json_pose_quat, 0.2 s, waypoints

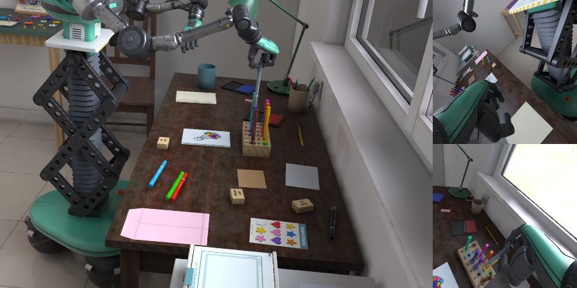R 636 -260 294, -1 18 -98, 87 49 8, 2, tips 18 34 107, 19 57 108, 7 45 63, -10 43 56, -22 41 51. L 348 188 197, 0 1 -100, 17 98 1, 14, tips 17 -26 106, 17 -67 108, 6 -43 74, -10 -40 66, -22 -39 59. Base. Camera 538 -1815 780, -1 90 -44, 100 5 8
{"right": {"position": [0.636, -0.260, 0.294], "rotation": [0.050, -0.499, -0.862, -0.074], "gripper": 0.002, "thumb": [0.018, 0.034, 0.107], "index": [0.019, 0.057, 0.108], "middle": [0.007, 0.045, 0.063], "ring": [-0.010, 0.043, 0.056], "little": [-0.022, 0.041, 0.051]}, "left": {"position": [0.348, 0.188, 0.197], "rotation": [0.001, -0.087, -0.996, -0.005], "gripper": 0.014, "thumb": [0.017, -0.026, 0.106], "index": [0.017, -0.067, 0.108], "middle": [0.006, -0.043, 0.074], "ring": [-0.010, -0.040, 0.066], "little": [-0.022, -0.039, 0.059]}, "base": [0.000, 0.000, 0.000]}

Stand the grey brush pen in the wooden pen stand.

{"right": {"position": [0.635, -0.264, 0.216], "rotation": [0.020, -0.498, -0.864, -0.077], "gripper": 0.000, "thumb": [0.018, 0.041, 0.102], "index": [0.020, 0.049, 0.102], "middle": [0.007, 0.044, 0.063], "little": [-0.021, 0.041, 0.052]}, "left": {"rotation": [-0.004, -0.090, -0.996, -0.007], "gripper": 0.013, "middle": [0.007, -0.043, 0.073], "little": [-0.021, -0.039, 0.059]}, "base": [0.000, 0.000, 0.001]}
